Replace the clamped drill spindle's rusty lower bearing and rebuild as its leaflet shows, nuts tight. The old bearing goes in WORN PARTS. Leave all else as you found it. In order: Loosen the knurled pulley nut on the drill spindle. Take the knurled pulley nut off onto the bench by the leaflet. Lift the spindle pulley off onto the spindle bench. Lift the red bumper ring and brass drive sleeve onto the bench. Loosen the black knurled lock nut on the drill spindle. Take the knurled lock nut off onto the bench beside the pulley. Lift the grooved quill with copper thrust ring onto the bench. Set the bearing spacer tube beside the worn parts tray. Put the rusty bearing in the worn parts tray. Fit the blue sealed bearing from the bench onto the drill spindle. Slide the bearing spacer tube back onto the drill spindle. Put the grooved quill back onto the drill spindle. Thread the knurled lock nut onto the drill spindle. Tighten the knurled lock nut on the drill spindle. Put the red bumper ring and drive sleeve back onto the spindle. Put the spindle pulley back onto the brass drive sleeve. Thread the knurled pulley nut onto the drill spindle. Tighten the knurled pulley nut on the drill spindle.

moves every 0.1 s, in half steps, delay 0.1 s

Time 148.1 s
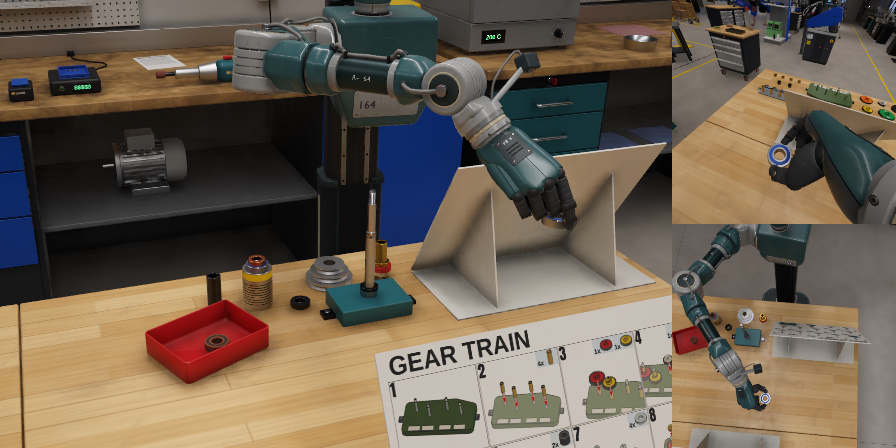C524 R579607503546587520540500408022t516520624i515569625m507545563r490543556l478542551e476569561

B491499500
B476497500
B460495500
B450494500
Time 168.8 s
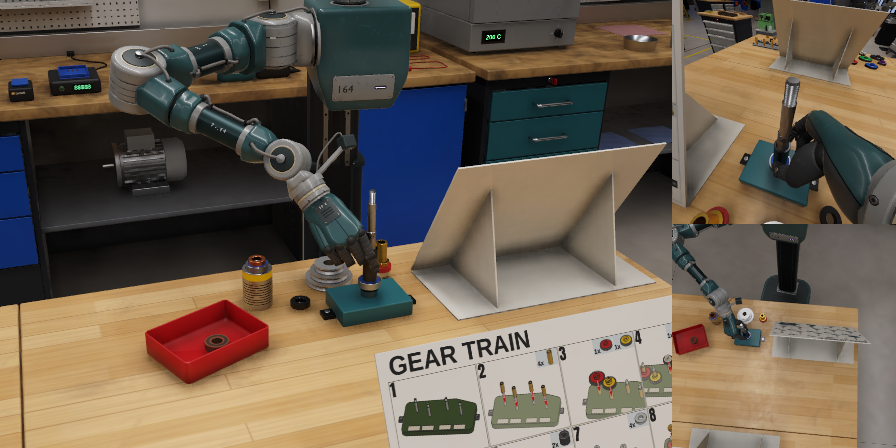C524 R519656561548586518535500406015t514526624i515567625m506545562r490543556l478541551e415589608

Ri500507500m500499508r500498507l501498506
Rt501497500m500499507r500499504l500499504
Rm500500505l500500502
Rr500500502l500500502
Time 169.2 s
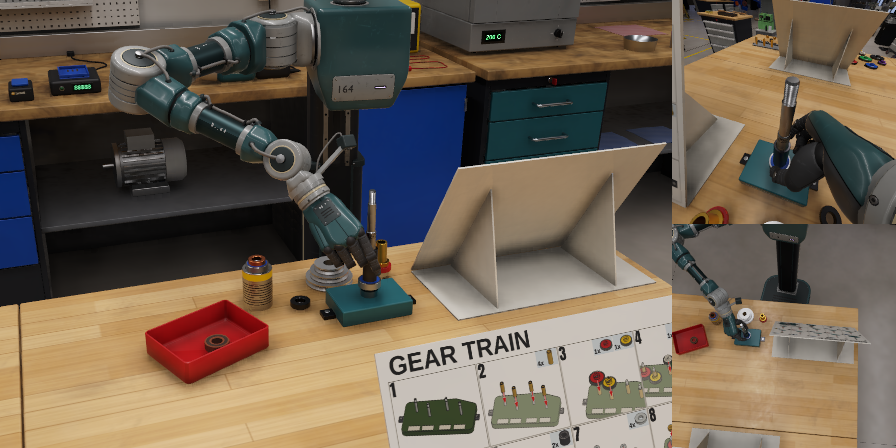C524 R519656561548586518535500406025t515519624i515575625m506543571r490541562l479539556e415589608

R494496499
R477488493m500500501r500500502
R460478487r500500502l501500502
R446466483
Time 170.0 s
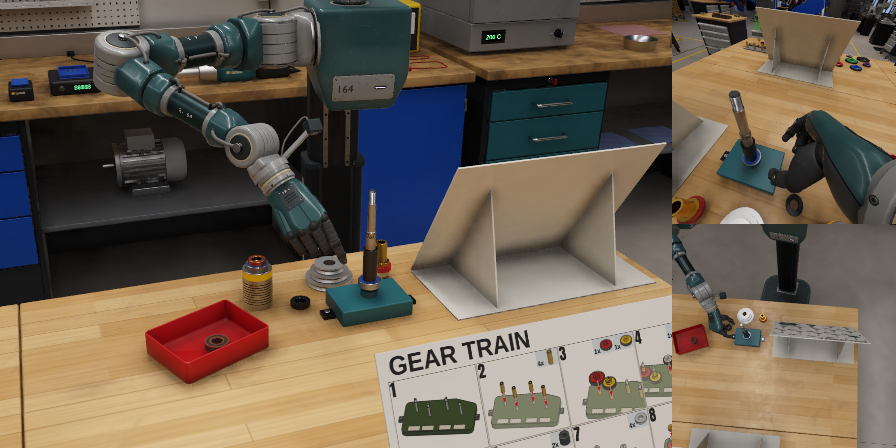C524 R502646556549586516531500405034t515513624i515581625m506543574r490541565l479539559e405583618

R411490528499532502500
R411494532499534502500
R419502530502532501500
R428514525502528501500
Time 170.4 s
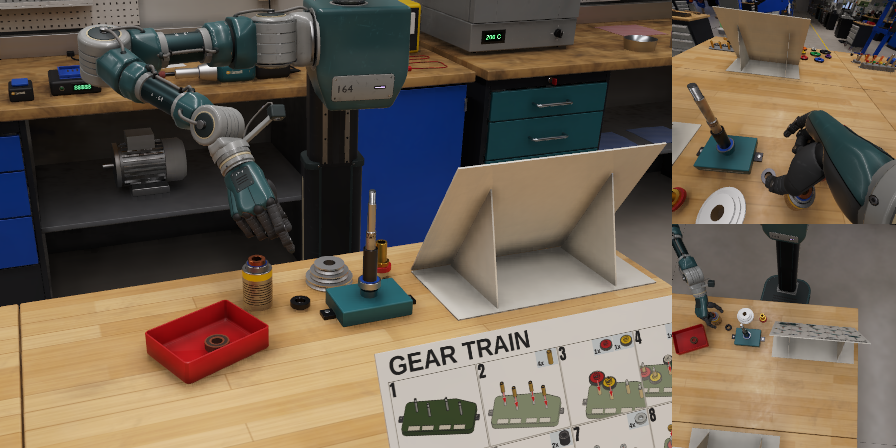C524 R482643561550586504509500400046t515505624i515588625m506543574r490540566l479539560e393585636

R449526518499520502500
R477534511
R496530505
hold
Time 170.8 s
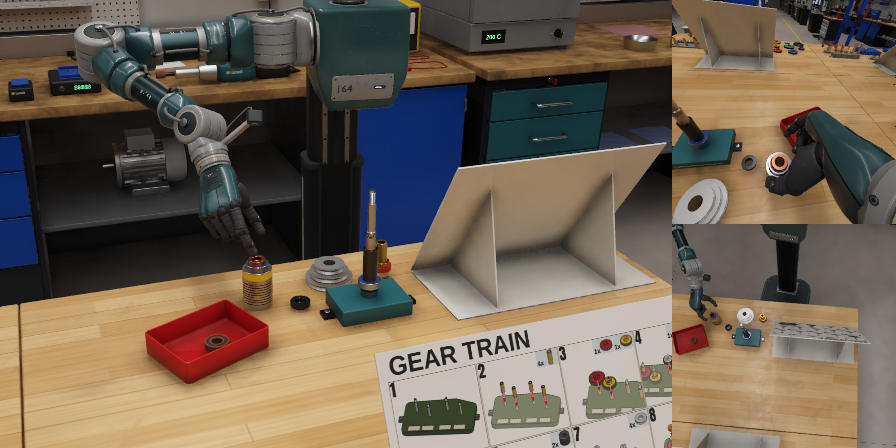C524 R470648564550586497494500400046t515505624i515588625m506543574r490540566l479539560e390586646

R501502503
hold
hold
hold
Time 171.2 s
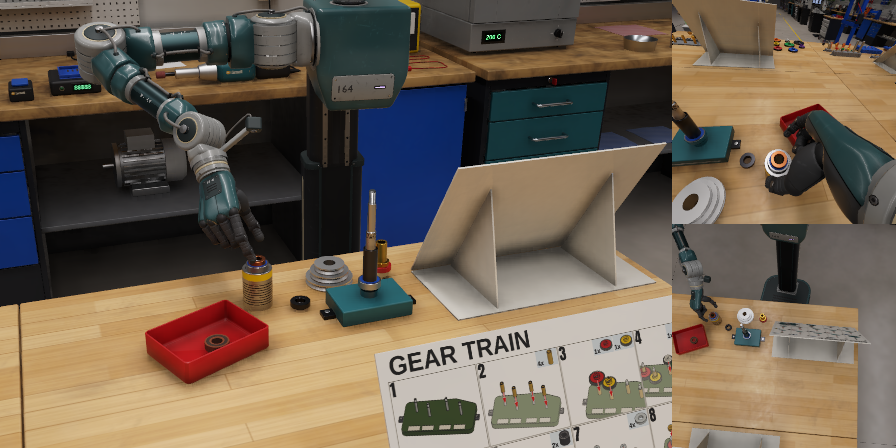C524 R470650564550587497494500400046t515505624i515588625m506543574r490540566l479539560e390586646

hold
R502500501500502500500
hold
hold
hold
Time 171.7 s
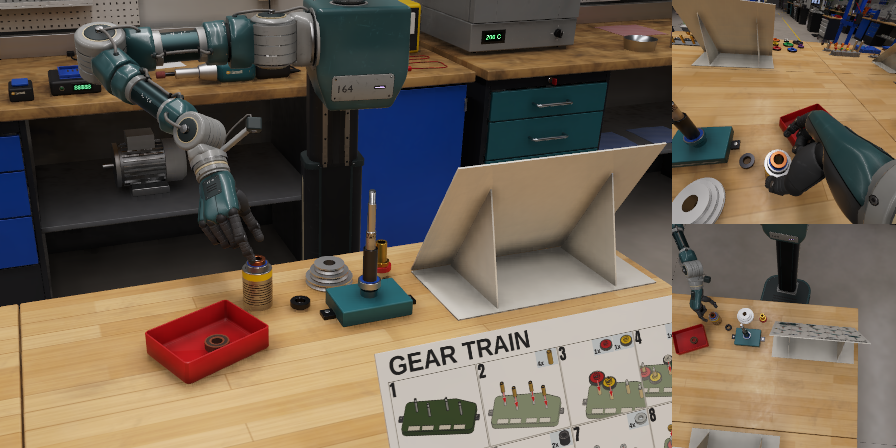C524 R470650564550587497493500400046t515505624i515588625m506543574r490540566l479539560e390586646

R505518503
R506536501
R504546500
R502544501
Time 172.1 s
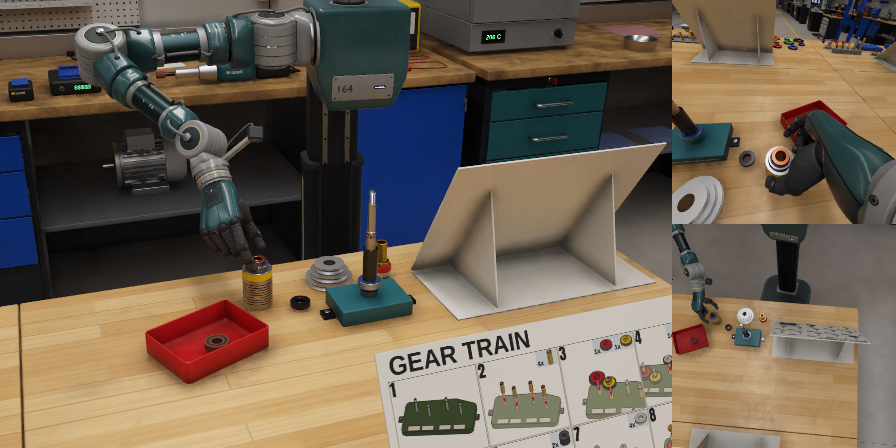C524 R470655564550587497493500400046t515505624i515588625m506543574r490540566l479539560e390586644

R503536504
R503526504
R501512503
hold
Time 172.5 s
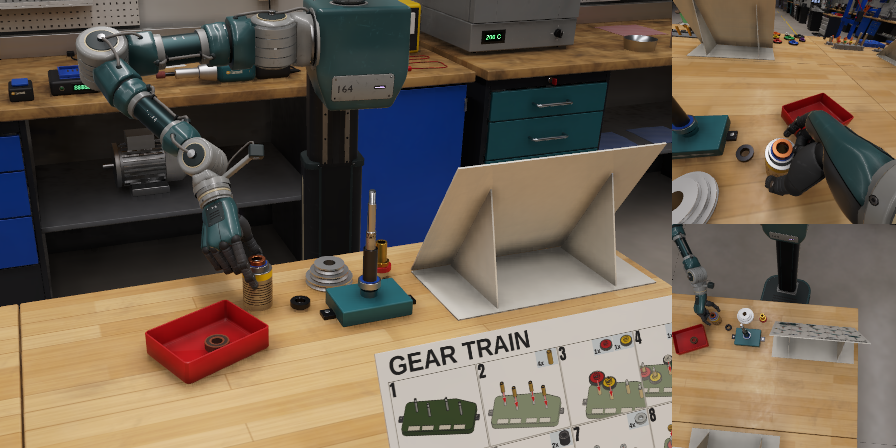C524 R470662564550587497493500400046t515505624i515588625m506543573r490540566l479539560e392588641

hold
Rt500505500i500496500
Rt500510500i500491500
Rt500513500i500487500
Rt500512500i500488500
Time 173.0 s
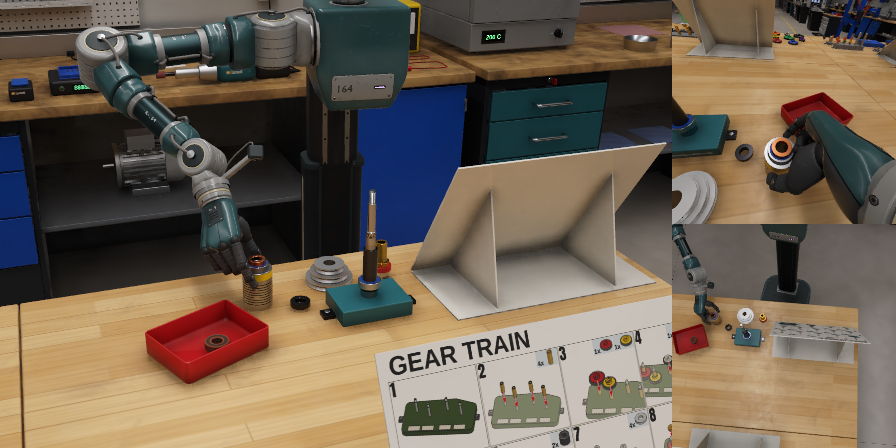C524 R470663564550587497493500400036t515511624i515582625m506543573r490540566l479539560e392588641

Rt500501500i500499500
Rt501509499i501492499m500500499r500500499l500500499
Rt501520497i502481496m500500497r500500497l500500497
Rt502528495i503474494
R504500502m500500497r500500497
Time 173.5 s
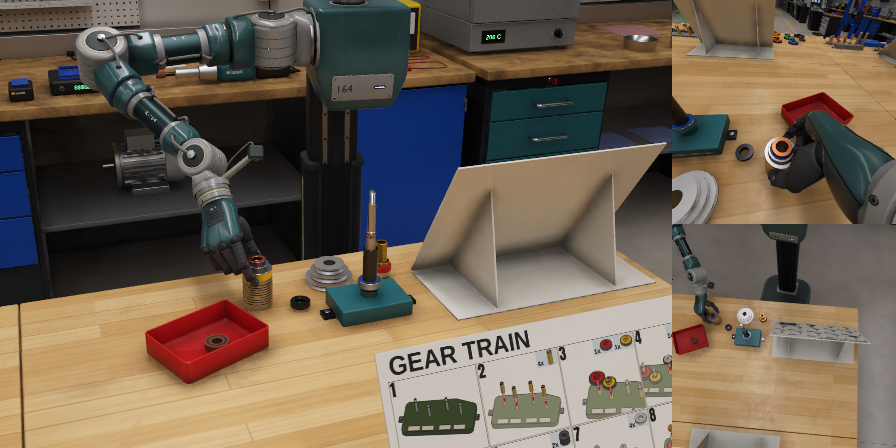C524 R470663564550587497493500400030t515515624i516576625m506544572r490540564l479539558e392588641

Rt502531493i503472493m500500497r500500497l501501498
Rm500500497l501501498
Rm500500497r500500497l501501498
Rm500500497r500500497l500500498
R502498501
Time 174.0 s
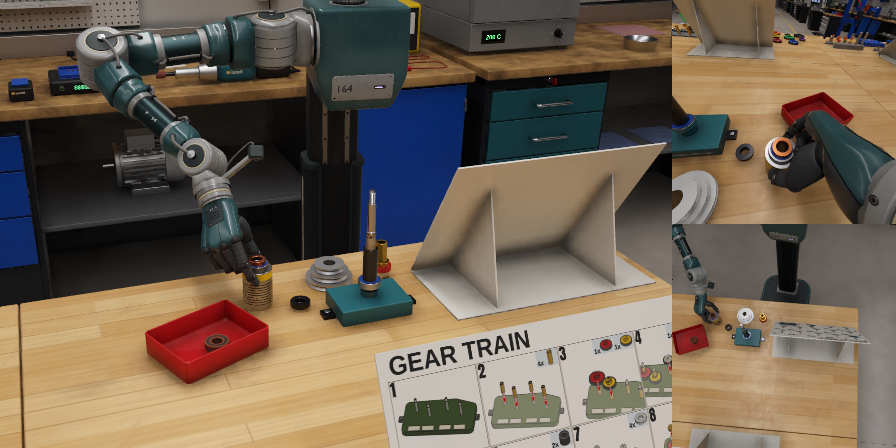C524 R470663564550587497493500400029t515516624i516576625m506544568r490540560l479540555e392588641

R502484501i503472492m500500497r500501498l500500498
R504466502
R506434501498498499500
R510408503500494500500t506530493m500501499r499501499l500501499
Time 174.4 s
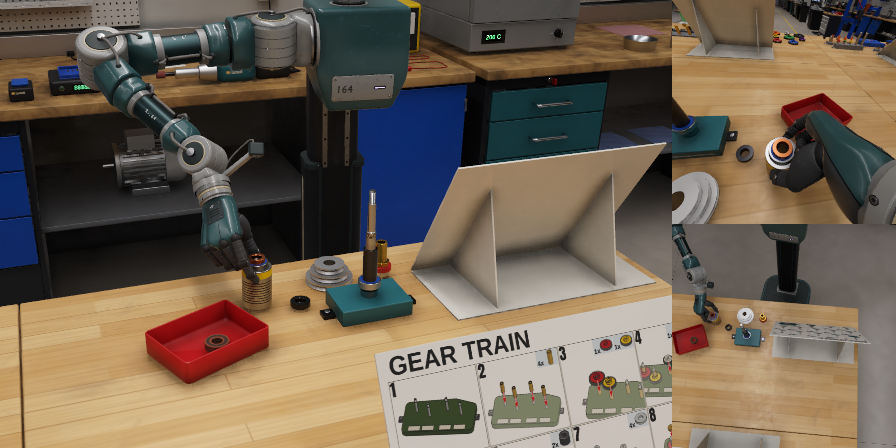C524 R470660564550587497493500400029t512516624i516576625m506544564r491541558l479540553e391587642

R525394499500488500500
R540394495500482500500
R551394491500476500500t506530492m500501499r500501499l500501499
R555396491500474500500
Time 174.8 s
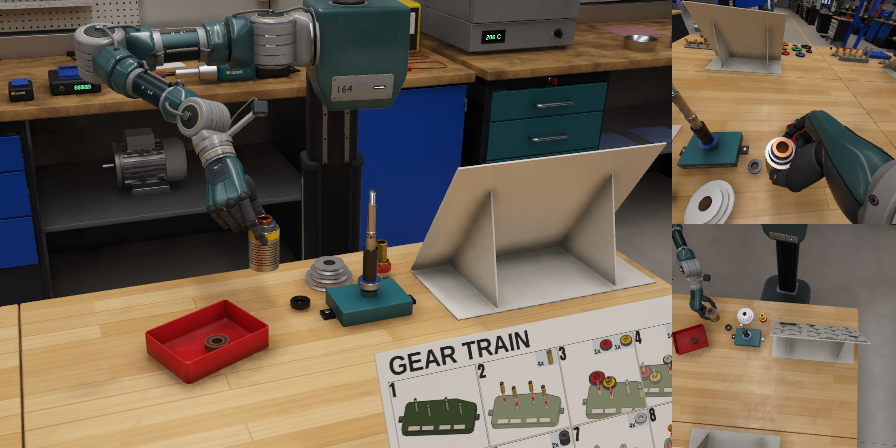C524 R475640563550587501502500400029t513516624i516576625m506545563r490541557l478541552e391585643

R554396493498474499500
R554398495498474499500
R559400493500476500500e531452450
R564406491500478500500
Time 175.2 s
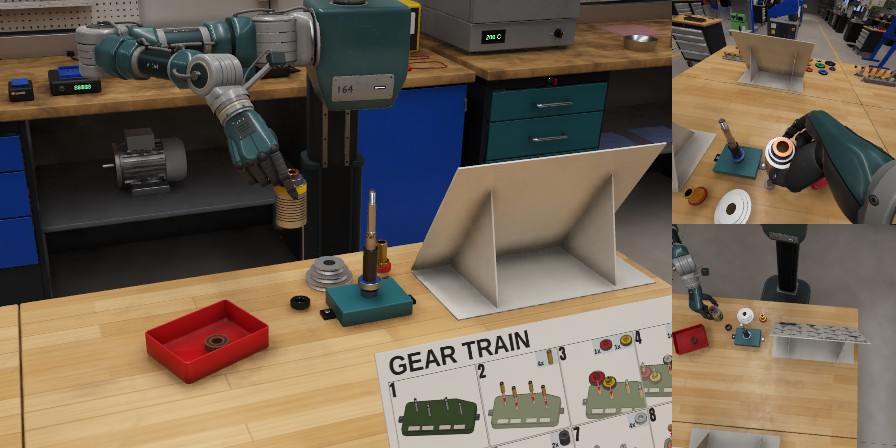C524 R487619561548587511521500402030t514516624i516576625m506545562r490542556l478542551e395582634

R574420489500482500500t506530493r500501499
R580448490501488498500
R570474494
R552484494498498499500
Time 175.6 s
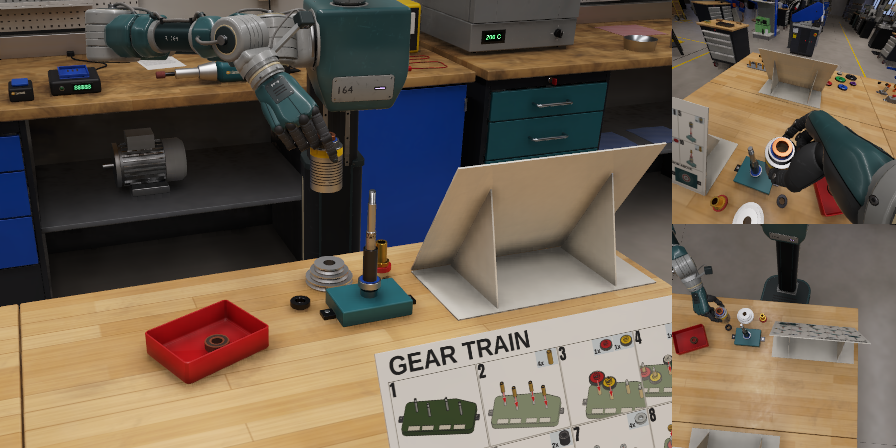C524 R502604558547587518534501406030t515516624i516576625m506545562r490543556l478542551e404572621

R527492500
hold
hold
hold
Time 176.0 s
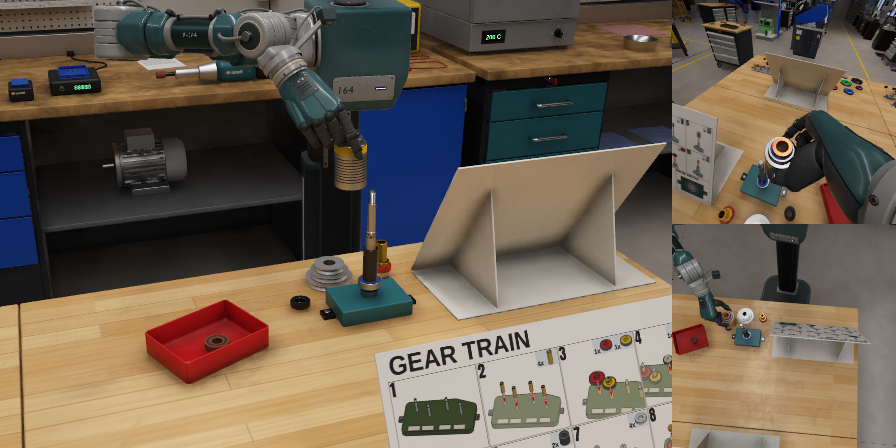C524 R509603557547587518535500406030t516516625i516576625m506545562r490543555l478542551e408570616

R522494509
R543498516
R550506520501500498500e520490481
R542520518e516492486
